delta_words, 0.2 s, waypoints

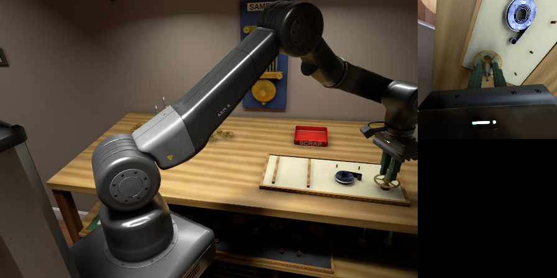R 458 532 712, 0 100 0, -20 0 98, 20. Base. Camera 592, -4 47 88, 100 8 0

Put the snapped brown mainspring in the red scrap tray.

R up 4 near 1 open 40 B500500500
